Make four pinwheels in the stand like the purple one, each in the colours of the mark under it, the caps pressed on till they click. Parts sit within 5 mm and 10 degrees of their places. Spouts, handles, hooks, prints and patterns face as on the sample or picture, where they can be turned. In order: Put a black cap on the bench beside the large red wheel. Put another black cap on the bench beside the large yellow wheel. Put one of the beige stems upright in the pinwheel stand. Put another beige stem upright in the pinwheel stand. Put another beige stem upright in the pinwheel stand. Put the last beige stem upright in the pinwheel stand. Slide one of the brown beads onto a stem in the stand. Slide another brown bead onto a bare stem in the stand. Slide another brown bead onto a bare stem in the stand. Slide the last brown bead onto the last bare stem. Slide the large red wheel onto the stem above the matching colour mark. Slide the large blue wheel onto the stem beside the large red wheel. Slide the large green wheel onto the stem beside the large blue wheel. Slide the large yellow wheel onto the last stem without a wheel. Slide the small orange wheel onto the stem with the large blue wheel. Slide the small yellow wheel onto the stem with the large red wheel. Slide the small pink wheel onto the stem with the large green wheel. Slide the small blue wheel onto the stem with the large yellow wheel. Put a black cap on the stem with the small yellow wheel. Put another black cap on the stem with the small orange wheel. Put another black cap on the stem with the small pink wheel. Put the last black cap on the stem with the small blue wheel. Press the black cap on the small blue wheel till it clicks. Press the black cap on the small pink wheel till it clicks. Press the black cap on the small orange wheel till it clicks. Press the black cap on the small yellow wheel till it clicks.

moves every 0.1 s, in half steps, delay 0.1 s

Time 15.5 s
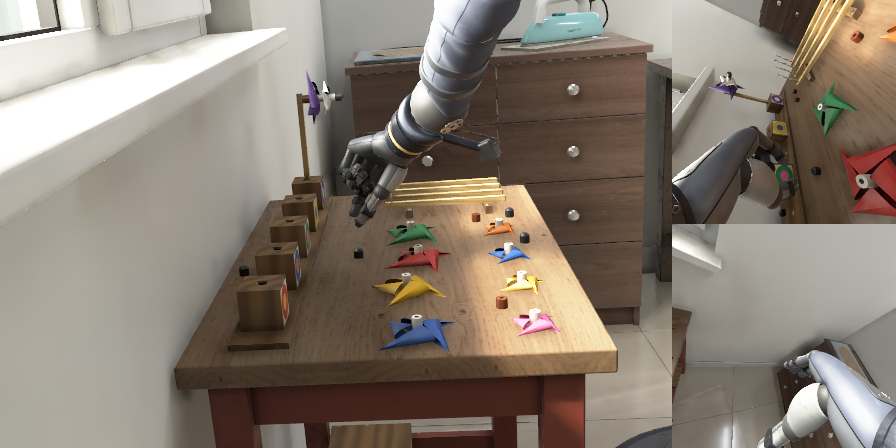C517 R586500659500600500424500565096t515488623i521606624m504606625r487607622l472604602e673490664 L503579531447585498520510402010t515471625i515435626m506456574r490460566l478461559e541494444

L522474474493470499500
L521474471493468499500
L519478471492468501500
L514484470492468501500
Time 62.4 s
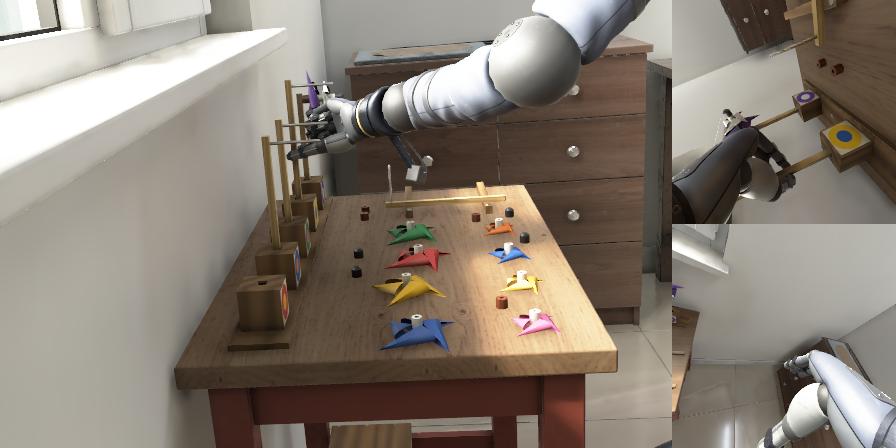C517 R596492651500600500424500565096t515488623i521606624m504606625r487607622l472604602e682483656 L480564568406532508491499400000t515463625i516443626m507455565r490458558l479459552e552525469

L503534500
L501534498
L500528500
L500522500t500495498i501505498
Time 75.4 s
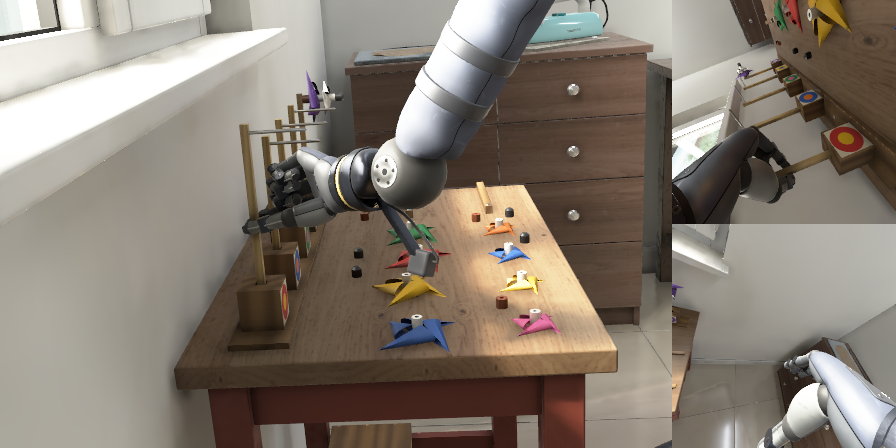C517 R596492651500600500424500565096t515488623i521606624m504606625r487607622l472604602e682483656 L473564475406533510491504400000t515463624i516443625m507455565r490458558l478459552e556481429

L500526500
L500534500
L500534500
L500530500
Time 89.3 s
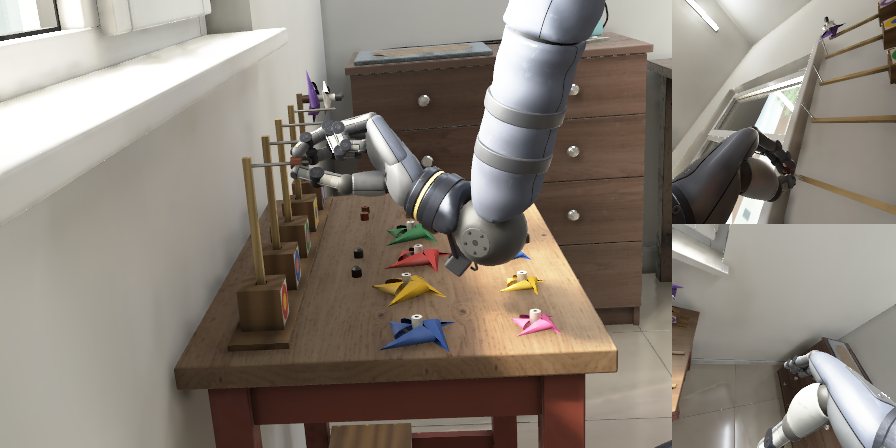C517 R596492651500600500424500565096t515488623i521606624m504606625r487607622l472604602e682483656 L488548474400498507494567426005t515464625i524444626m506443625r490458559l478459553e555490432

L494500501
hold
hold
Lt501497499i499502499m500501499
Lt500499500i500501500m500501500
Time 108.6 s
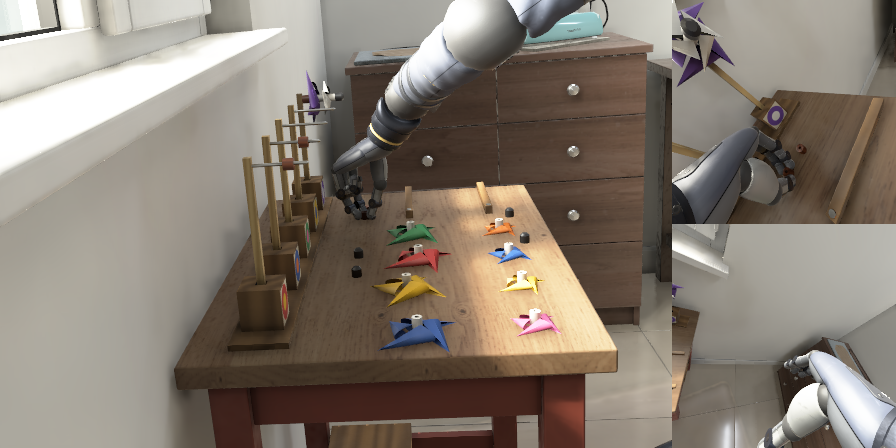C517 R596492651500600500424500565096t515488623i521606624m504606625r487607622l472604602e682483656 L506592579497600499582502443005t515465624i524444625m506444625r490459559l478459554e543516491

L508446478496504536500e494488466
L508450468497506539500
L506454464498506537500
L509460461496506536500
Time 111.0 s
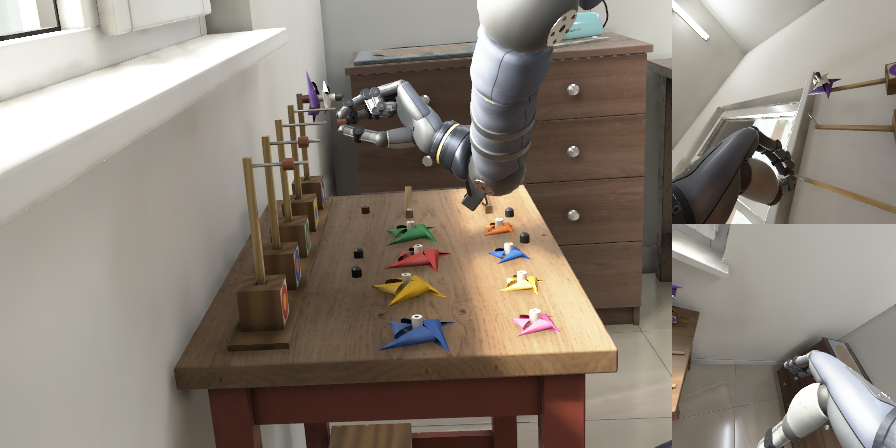C517 R596492651500600500424500565096t515488623i521606624m504606625r487607622l472604602e682483656 L501548535400500507495567426005t515465624i524444625m506444625r490459559l478459553e547509454

L501500498500500500500
L498500499
L492500501e495494506
L483496502
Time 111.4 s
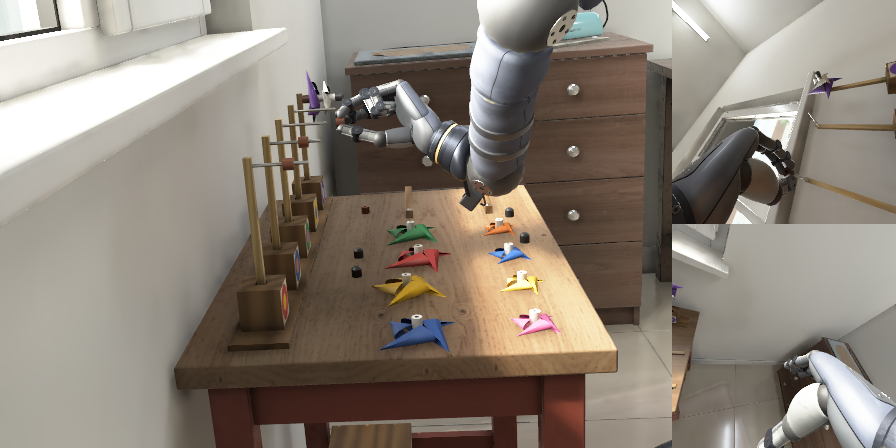C517 R596492651500600500424500565096t515488623i521606624m504606625r487607622l472604602e682483656 L501548535400500507495567426005t515465624i524444625m506444625r490459559l478459553e547509454

L479496503
L480500502499500502500
L476500501
L470500501
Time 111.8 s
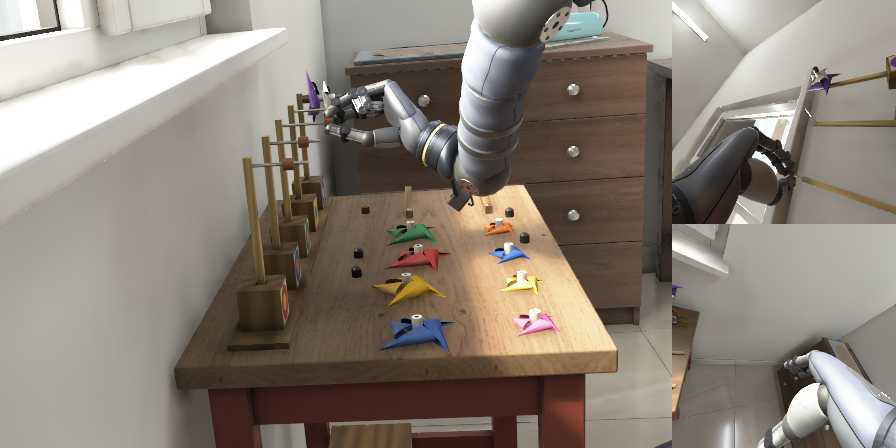C517 R596492651500600500424500565096t515488623i521606624m504606625r487607622l472604602e682483656 L496547536400500507494567426005t515465624i524444625m506444625r490459559l478459553e546508455

L473500501
L480498502
L490498502
L497500500
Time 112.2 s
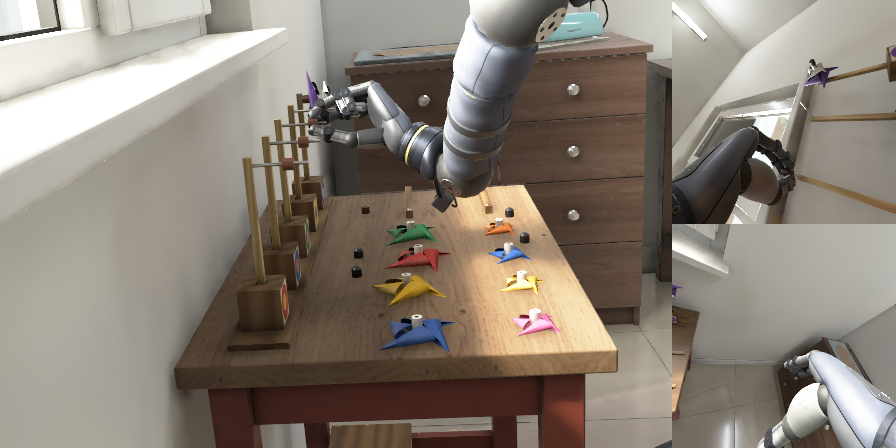C517 R596492651500600500424500565096t515488623i521606624m504606625r487607622l472604602e682483656 L491547536400499507494567426005t515465624i524444625m506444625r490459559l478459553e545507456

hold
Li500502500m500502500
hold
hold
Lt500497499i499501499m500501499
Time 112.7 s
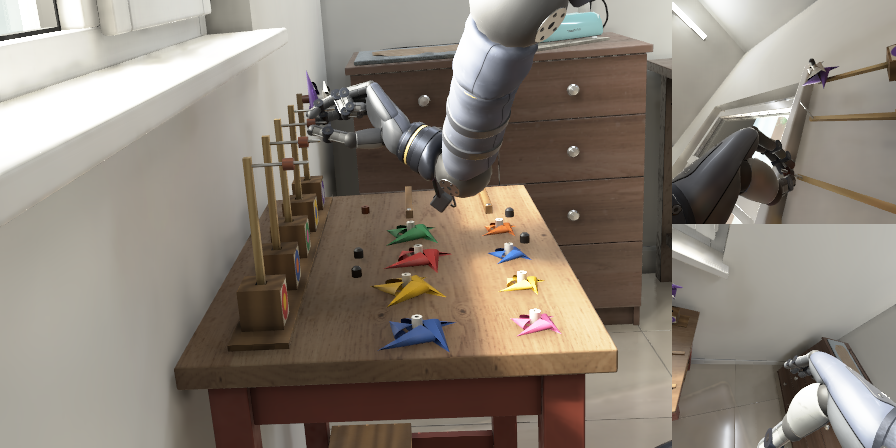C517 R596492651500600500424500565096t515488623i521606624m504606625r487607622l472604602e682483656 L491547536400500507494567426006t515464624i524444626m506444626r490459559l478459553e545507456

Lt500501500i500500499m500500499
Lt500502500i500498500m500499500
Lt500503500i500497500m500497500
Lt500504500i500496500m500496500
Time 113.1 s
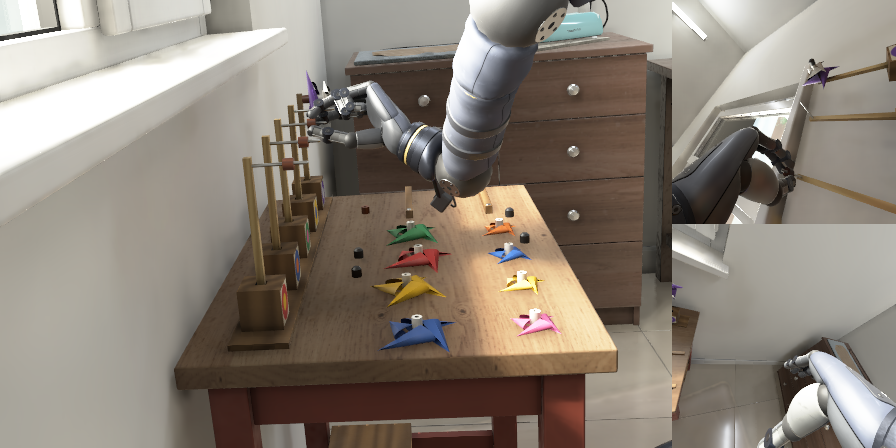C517 R596492651500600500424500565096t515488623i521606624m504606625r487607622l472604602e682483656 L491547536400500507494567426007t515465624i524444625m506443625r490459559l478459553e545507456

Lt500505500i500493500m500493500r500500502l500500501
Lt500503500m500495500r500502503l500501504
Lr500502503
Li499499500r500502503l500500503
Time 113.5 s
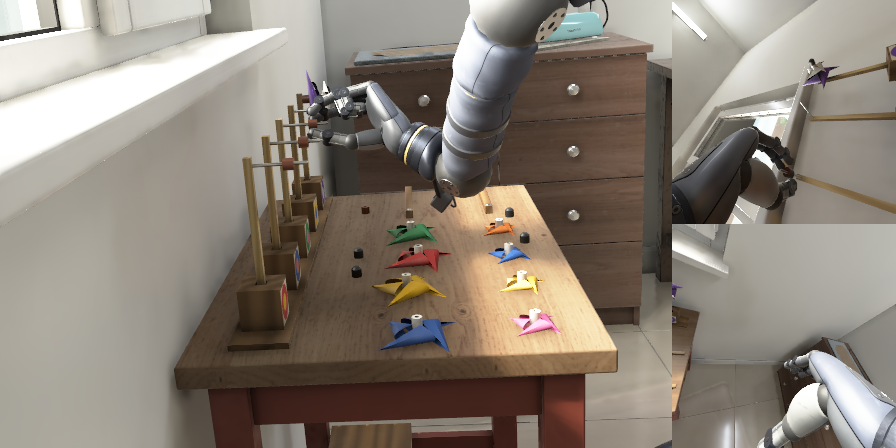C517 R596492651500600500424500565096t515488623i521606624m504606625r487607622l472604602e682483656 L491547536400500507494567426019t515471624i524437625m506437625r490459561l478459555e545507456

Lr500500502l500500502
Lr500500502
Lr500499503l501501502
L516500500501500498500
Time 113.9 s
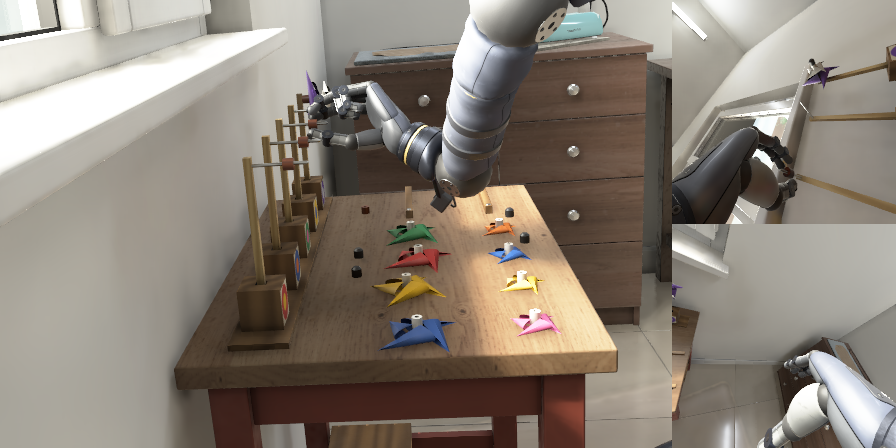C517 R596492651500600500424500565096t515488623i521606624m504606625r487607622l472604602e682483656 L491547536400500507494567426020t515471624i523435625m506436625r490461564l478460558e545507456

L541498497501500493500
L558500501503498484500
L565504512502496476500
L558510524503494468500
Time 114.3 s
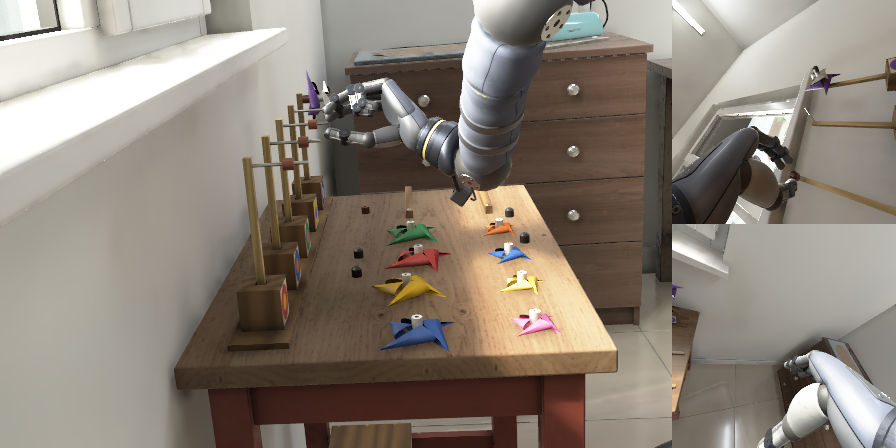C517 R596492651500600500424500565096t515488623i521606624m504606625r487607622l472604602e682483656 L499548536400506507499568426020t515471624i523435625m506436625r491460566l479461560e546507454

L538516536502494466500e494508516
L520520545504496464500
L509520549504496464500
L505520548504494464500
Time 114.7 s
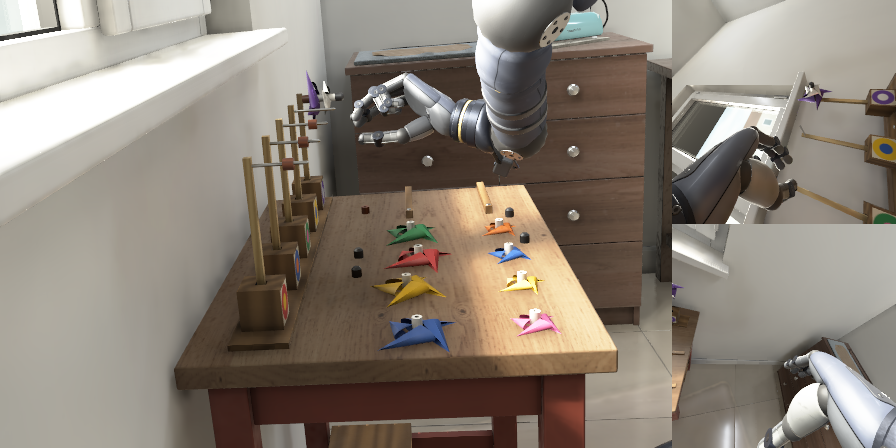C517 R596492651500600500424500565096t515488623i521606624m504606625r487607622l472604602e682483656 L508552543405531503519567428020t515471624i523435625m506436625r491460566l479461560e546509457

L503520549504494464500
L501520550504494464500
L498522550504494464500
L495524550504496464500
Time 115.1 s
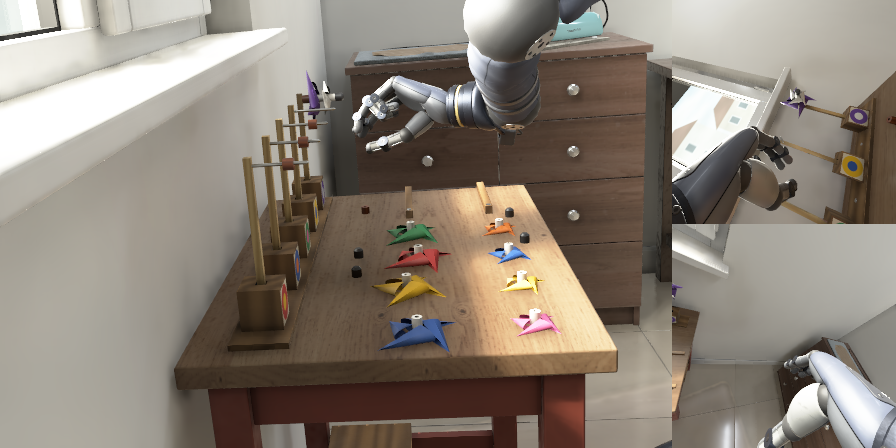C517 R596492651500600500424500565096t515488623i521606624m504606625r487607622l472604602e682483656 L509558554417555500540560431020t515471624i523435625m506436625r491460566l479461560e544512464

L493524549504496464500e488500539
L493524549504494464500
L493522549504494464500
L493524549504494464500
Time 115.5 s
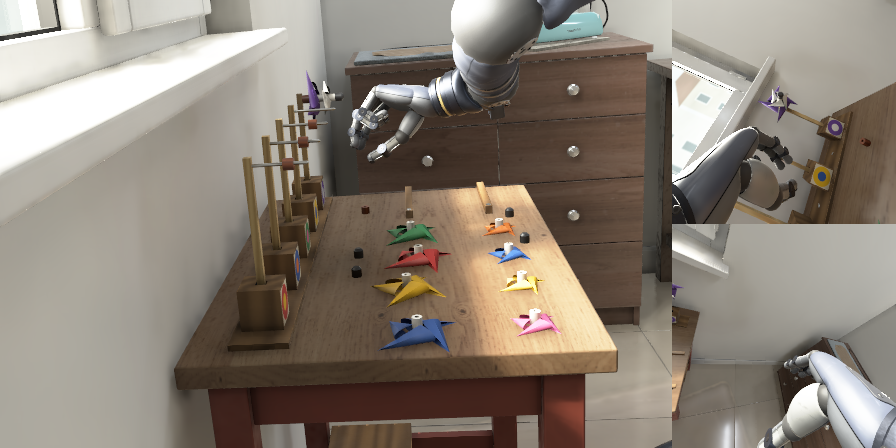C517 R596492651500600500424500565096t515488623i521606624m504606625r487607622l472604602e682483656 L508563564432573499556550434020t515471624i523435625m506436625r491460566l479461560e543513473

L493526549502494463500
L492526548502496463500
L492526548504496464500
L490530546504494464500
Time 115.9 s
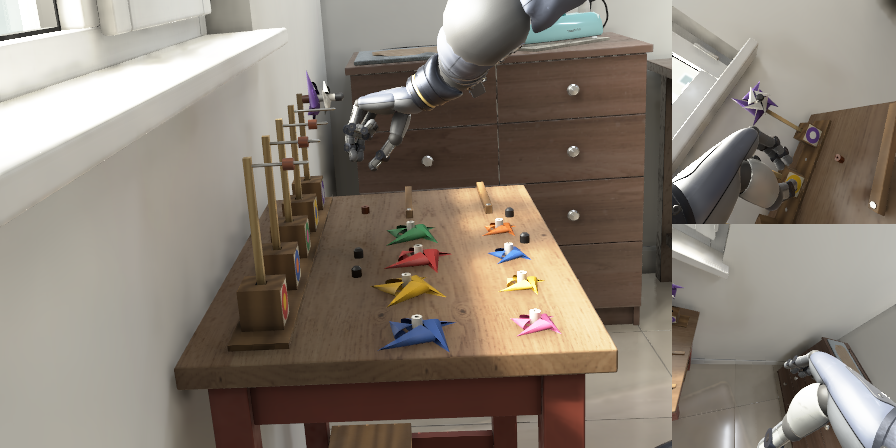C517 R596492651500600500424500565096t515488623i521606624m504606625r487607622l472604602e682483656 L508569575455589498571534438020t515471624i523435625m506436625r491460566l479461560e542514483

L492530545504494464500
L493532540505494465500
L492534535504494467500e501496543
L494530523503496474500
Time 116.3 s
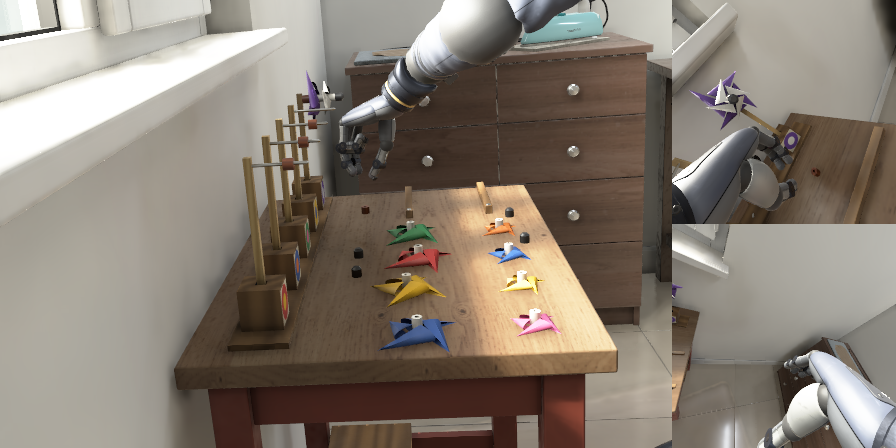C517 R596492651500600500424500565096t515488623i521606624m504606625r487607622l472604602e682483656 L507578586485599499581512442020t515471624i523435625m506436625r491460566l479461560e542515493

L495524512502498481500
L499516504
L500506500
L501502498501500498500
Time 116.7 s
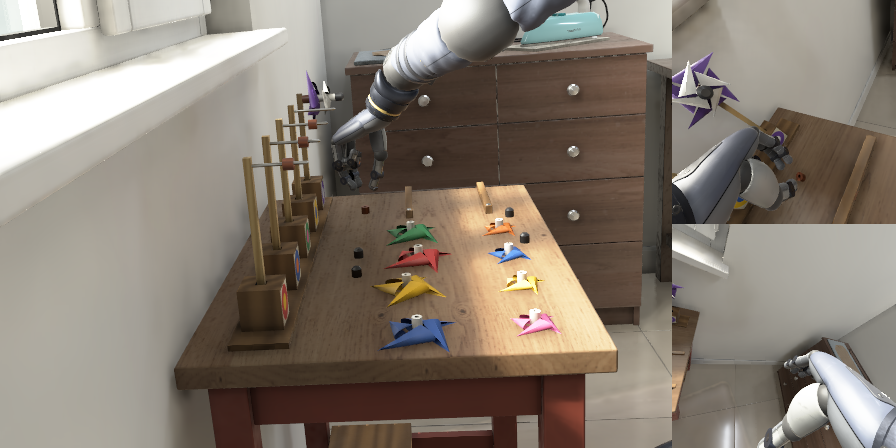C517 R596492651500600500424500565096t515488623i521606624m504606625r487607622l472604602e682483656 L506583589500600500583500444020t515471624i523435625m506436625r491460566l479461560e542515498

hold
hold
L500514500
L500528500499500502500
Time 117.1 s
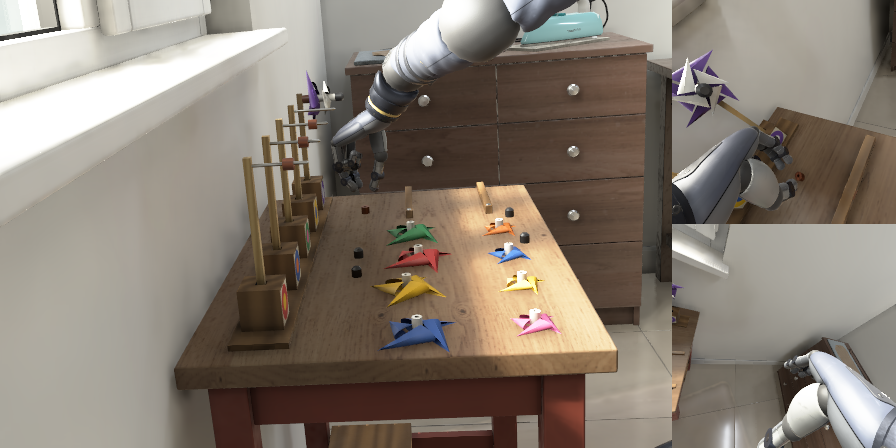C517 R596492651500600500424500565096t515488623i521606624m504606625r487607622l472604602e682483656 L506583589500600501583500444020t515471624i523435625m506436625r491460566l479461560e542515498

L500536500
L500536500
L501530498
L502520501500500500500
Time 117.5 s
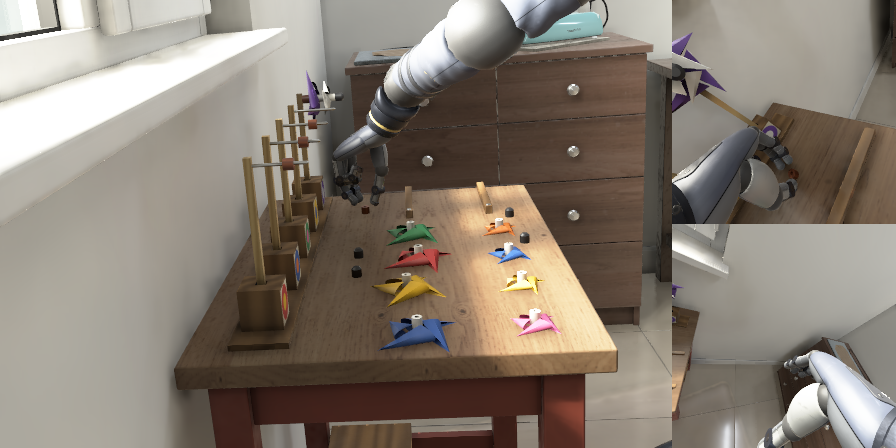C517 R596492651500600500424500565096t515488623i521606624m504606625r487607622l472604602e682483656 L506590589500600500583500444020t515471624i523435625m506436625r491460566l479461560e545518500

L500510500
hold
hold
Lt500496500i500505500m500505500
hold
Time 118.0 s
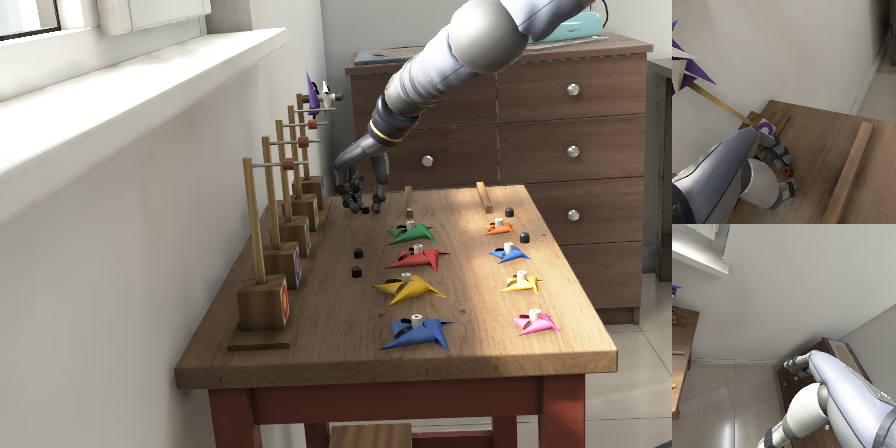C517 R596492651500600500424500565096t515488623i521606624m504606625r487607622l472604602e682483656 L506593589500600500583500444020t515471624i523435625m506436625r491460566l479461560e546519501

Lt500496500i500505500m500505500
Lt500496500i500506500m500505500
Li500505500m500505500
Lt500496500i500506500m500505500
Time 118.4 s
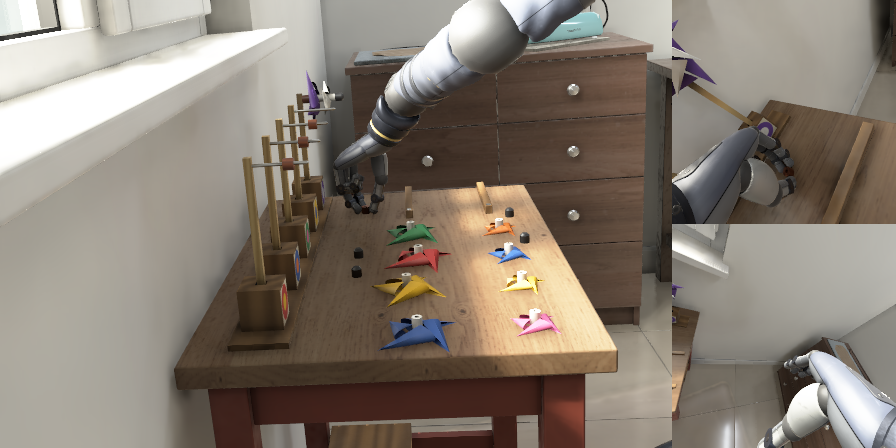C517 R596492651500600500424500565096t515488623i521606624m504606625r487607622l472604602e682483656 L506593589500600500583500444010t515466624i524441626m506442626r491460566l479461560e546519501

Lt499500500m500501500
Lt500495499i500503499m500502499r499500499l500500499
Lt501493498i499502498m500502498r500500497l500500497
Lt501491497i499503498m500504498
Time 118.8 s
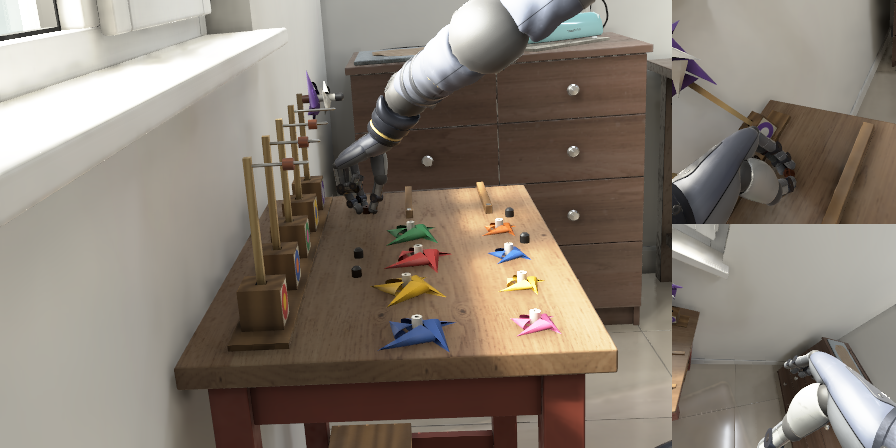C517 R596492651500600500424500565096t515488623i521606624m504606625r487607622l472604602e682483656 L506593589500600500583500444007t515466625i524445626m506444626r490460566l479461560e546519501

Lt501493498r500500497
Li499504499r500500497l500500498
Ll500499498
hold
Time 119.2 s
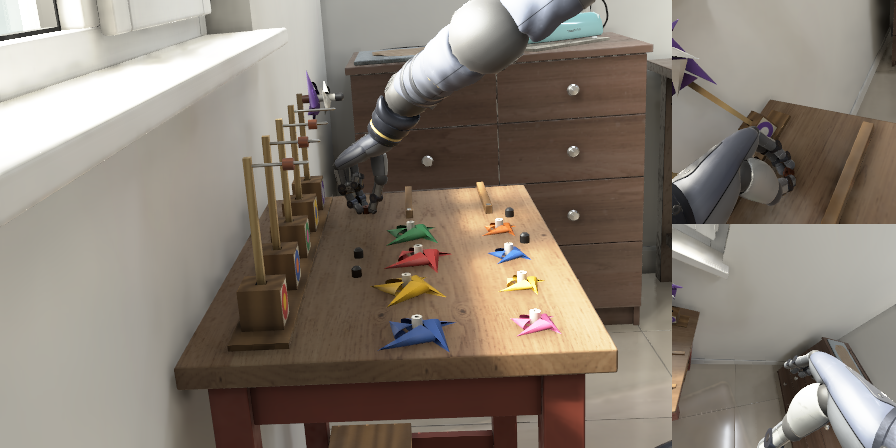C517 R596492651500600500424500565096t515488623i521606624m504606625r487607622l472604602e682483656 L506593589500600500583500444005t515465624i524444625m507444625r490460562l479461556e546519501

Lr500499498l500499498
L501490498499500504500
L503470500499502514500
L504454495498504524500
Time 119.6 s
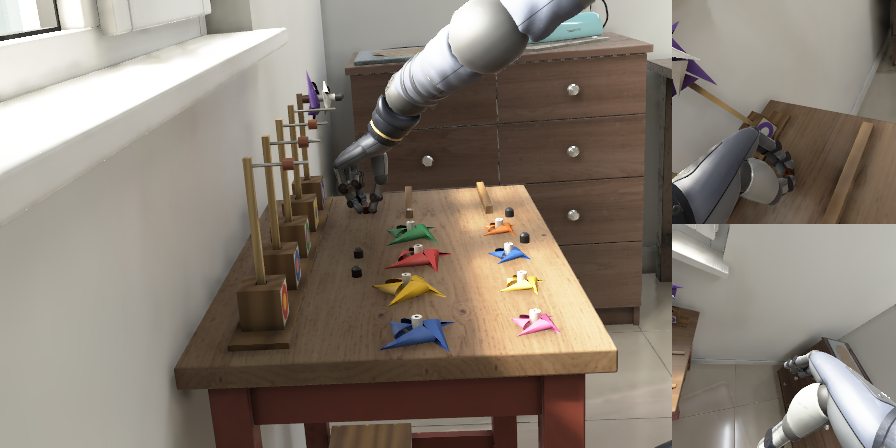C517 R596492651500600500424500565096t515488623i521606624m504606625r487607622l472604602e682483656 L507593589499600500583501444005t515465624i524445626m507445625r490459560l478459554e545519501

L508448491497506532500e489490475
L509450486496506536500e490490474
L508452484497506539500
L509458479497506539500
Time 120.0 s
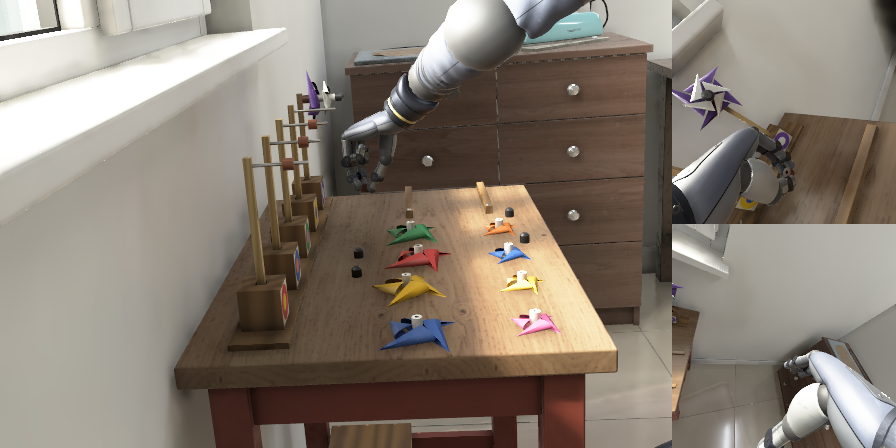C517 R596492651500600500424500565096t515488623i521606624m504606625r487607622l472604602e682483656 L507583588480598499579516441005t515465624i524445626m507445625r490459559l478459554e543517495

L509462479497506539500
L509464479495506537500
L509464476495506537500
L508466475497506539500
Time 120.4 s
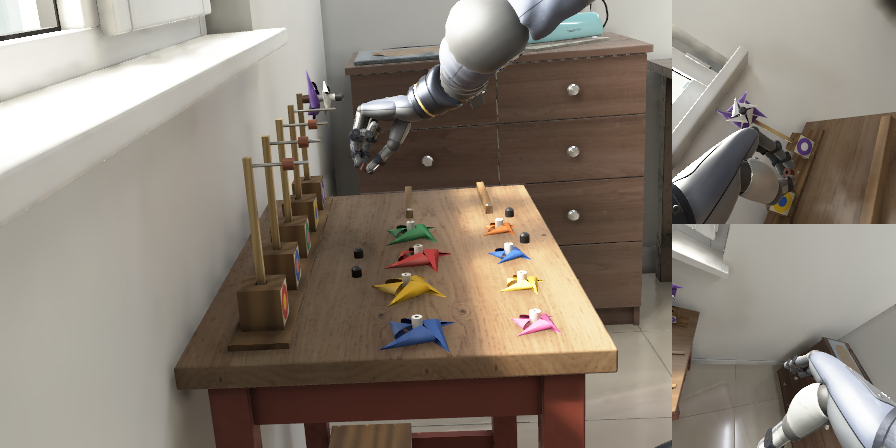C517 R596492651500600500424500565096t515488623i521606624m504606625r487607622l472604602e682483656 L508572583449586498567538436005t515465624i524445626m507445625r490459559l478459554e543517490

L509468476498506537500
L509470474496504536500e498496483
L508470475497504539500
L506470477497506539500
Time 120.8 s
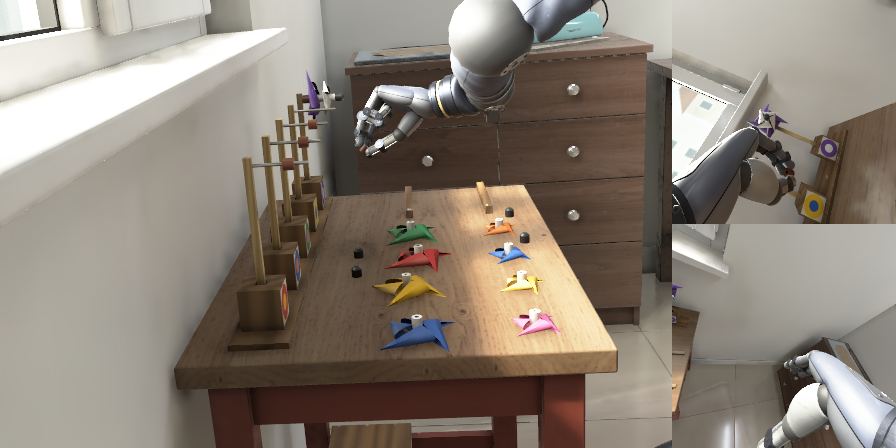C517 R596492651500600500424500565096t515488623i521606624m504606625r487607622l472604602e682483656 L509564577427568499551554433005t515465624i524445626m507445625r490459559l478459554e543517485

L505472475495506537500
L503472474495506537500
L502472476497506539500
L499474476497506539500
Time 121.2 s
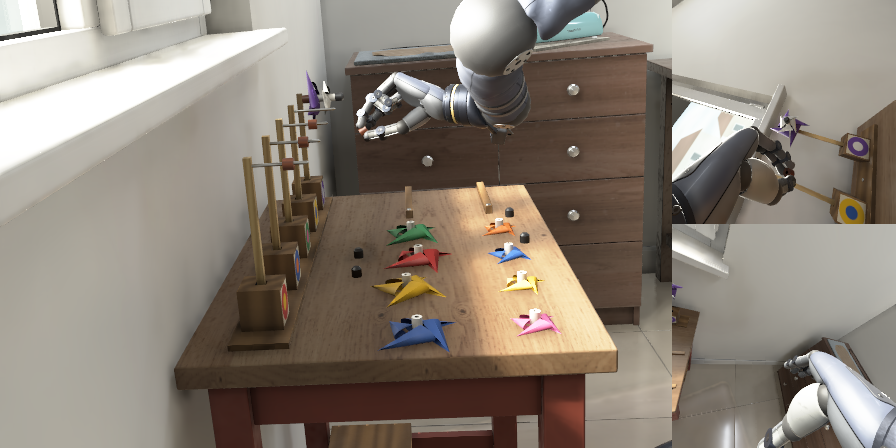C517 R596492651500600500424500565096t515488623i521606624m504606625r487607622l472604602e682483656 L510556572410544501530564429005t515465624i524445626m507445625r490459559l478459554e544517482

L498476477498506537500
L494478479496506536500e495492493
L486482483496506536500
L478488489497504529500
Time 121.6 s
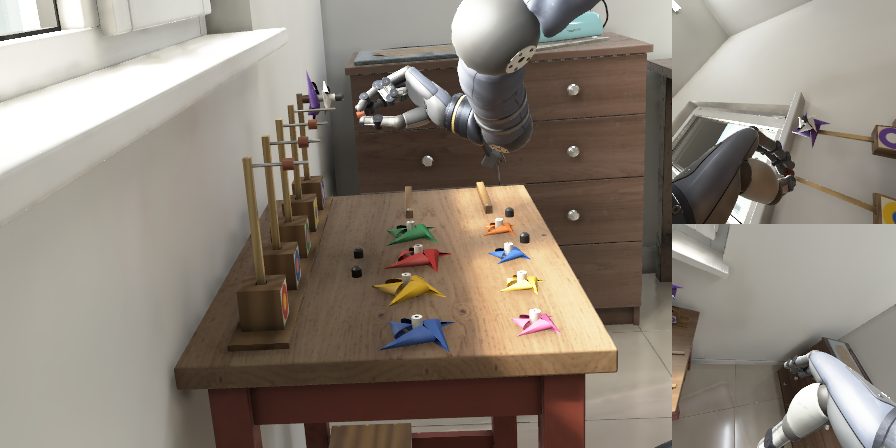C517 R596492651500600500424500565096t515488623i521606624m504606625r487607622l472604602e682483656 L509550567402517505508568427005t515465624i524445626m507445625r490459559l478459554e543516479

L474496497499502520500
L479498501498502512500
L490500502499500504500
hold
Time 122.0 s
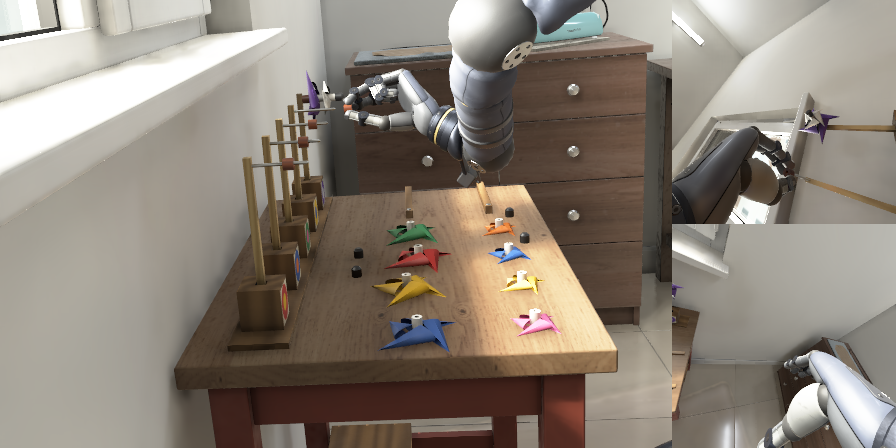C517 R596492651500600500424500565096t515488623i521606624m504606625r487607622l472604602e682483656 L504548566400501507495567426005t515465624i524445626m507445625r490459559l478459554e543516479

hold
hold
L492498501
L483498502500500497500
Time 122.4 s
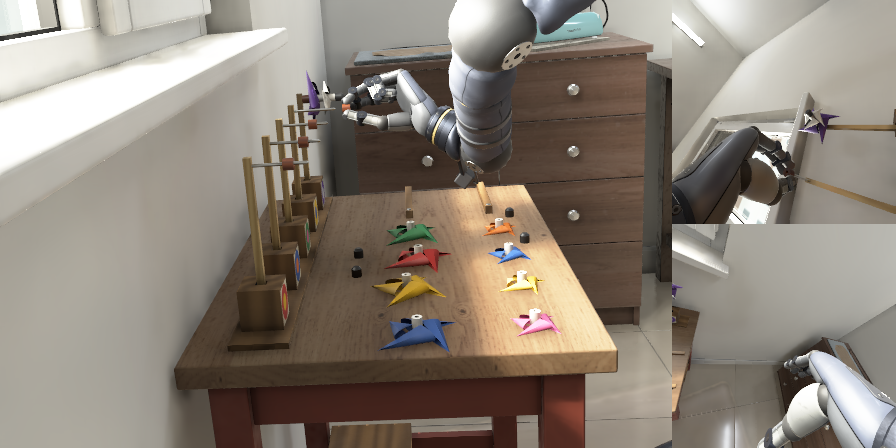C517 R596492651500600500424500565096t515488623i521606624m504606625r487607622l472604602e682483656 L503548566400500507495567426005t515465624i524445626m507445625r490459559l478459554e543516479

L479498501t502493498r499499499
L480500502
L476500501
L472500503
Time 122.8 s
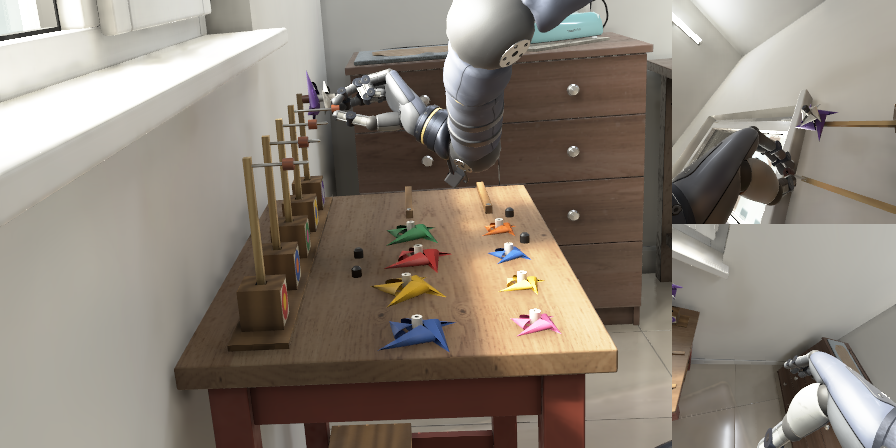C517 R596492651500600500424500565096t515488623i521606624m504606625r487607622l472604602e682483656 L499548567400501507495567426005t516465624i524444626m507445625r490458559l478459554e542515479

L473500501
L480500502
L489500501
hold
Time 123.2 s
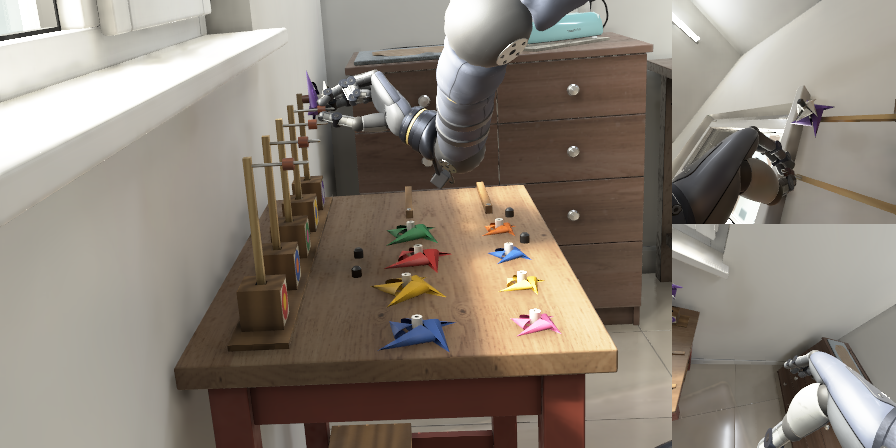C517 R596492651500600500424500565096t515488623i521606624m504606625r487607622l472604602e682483656 L494548567400501507495567426005t516465624i524444626m507445625r490458559l478459554e542514480

hold
Lt500493498i500504499
hold
Lt500495498i500503499m500502499
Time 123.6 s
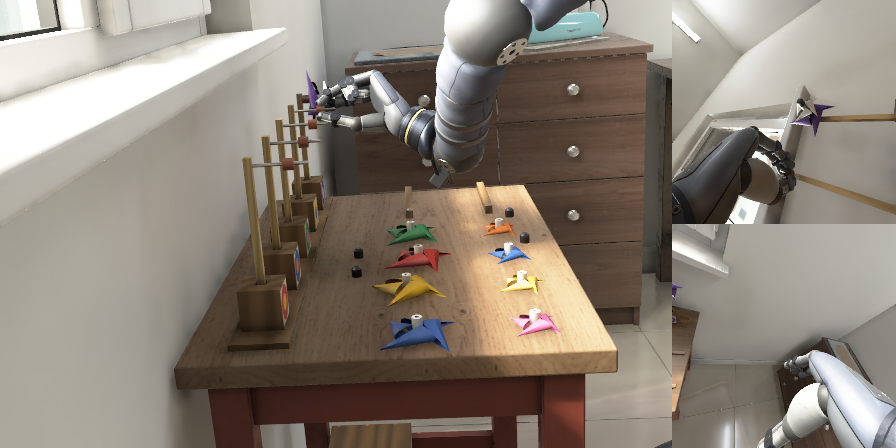C517 R596492651500600500424500565096t515488623i521606624m504606625r487607622l472604602e682483656 L494548567400501507495567426005t516465624i524444626m507445625r490458559l478459554e542514480

Lt500498500i499501500m500501500
Lt500501500i499499500m500499500
Lt500502500i499497500m500498500
Lt500503500i500496500m500497500
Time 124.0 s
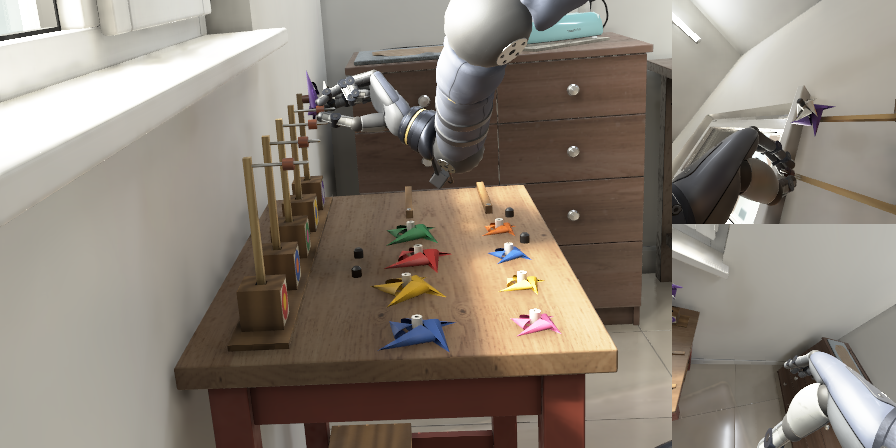C517 R596492651500600500424500565096t515488623i521606624m504606625r487607622l472604602e682483656 L494548567400501507495567426007t516466625i524444626m507444626r490458559l478459554e542514480

Lt500504500i500495500m500496500
Lt500505500i500493500m500493500r500501503l500501502
Lt500502500r500502503l501501504
Li500497500r501502504
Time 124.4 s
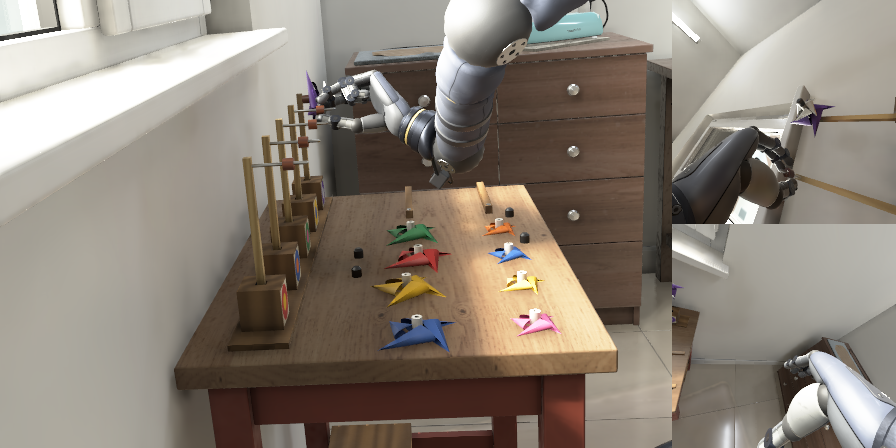C517 R596492651500600500424500565096t515488623i521606624m504606625r487607622l472604602e682483656 L494548567400501507495567426018t516471624i524437626m507438626r490459560l478460555e542514480

Lr500501503l501501504
Lr500500502l500500502
Lr500500502l500500502
L506500499t499500500l500500501
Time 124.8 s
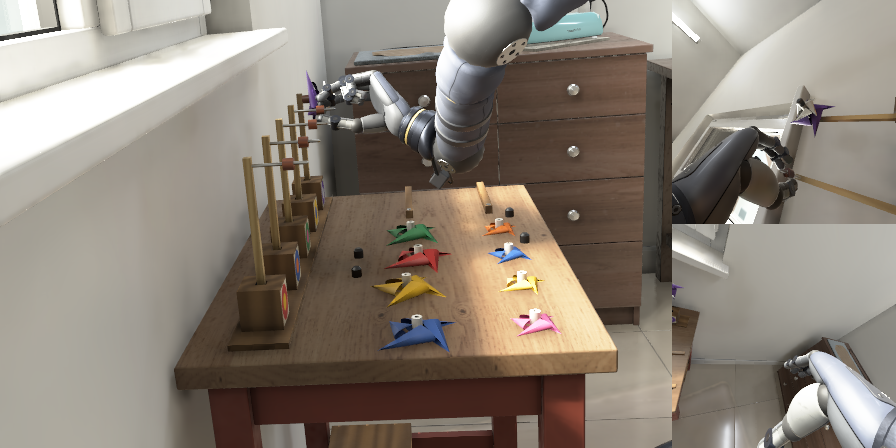C517 R596492651500600500424500565096t515488623i521606624m504606625r487607622l472604602e682483656 L494548567400501507495567426020t516471624i524435626m507436626r490460564l479461559e542514480

L525500498r500500502
L549500497r500499501e503502497
L568500493
L575498494
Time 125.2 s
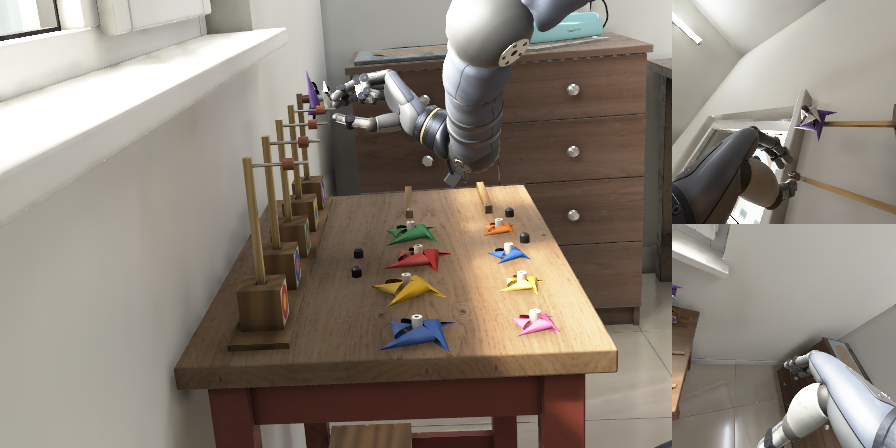C517 R596492651500600500424500565096t515488623i521606624m504606625r487607622l472604602e682483656 L501548567400501507495567426020t515471624i524435626m507436626r490460566l479461560e542515480

L561500496
L540500499
L520502498
L506500499
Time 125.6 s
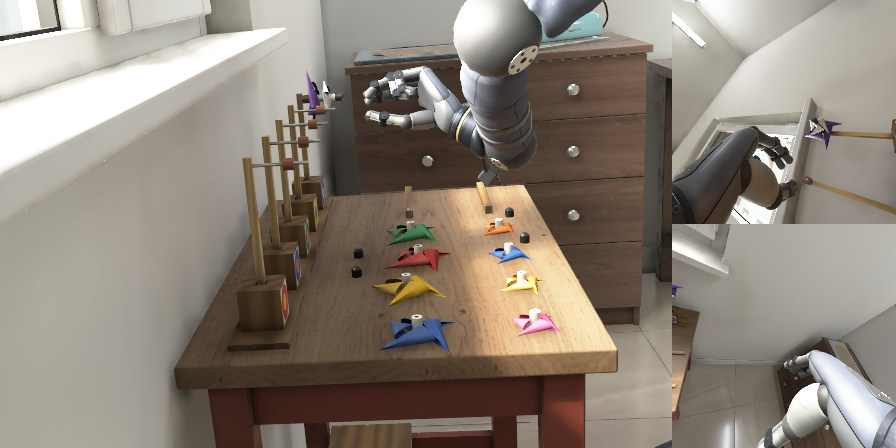C517 R596492651500600500424500565096t515488623i521606624m504606625r487607622l472604602e682483656 L513548566400501507495567426020t515471624i524435626m507436626r490460566l479461560e544517479

hold
hold
hold
hold
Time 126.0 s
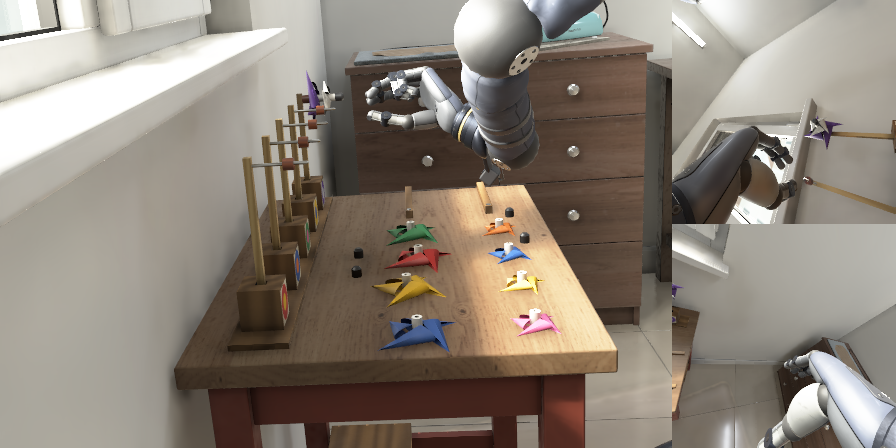C517 R596492651500600500424500565096t515488623i521606624m504606625r487607622l472604602e682483656 L513548566400501507495567426020t515471624i524435626m507436626r490460566l479461560e544517479

Lt500501500i500498500m500501499
Lt500510502i499488502m499507494
Lt500524502i497473502m498519477
Lt500535499i493466498m499518462
Lt501532497i493472496m500511461
Li497484496m501503475
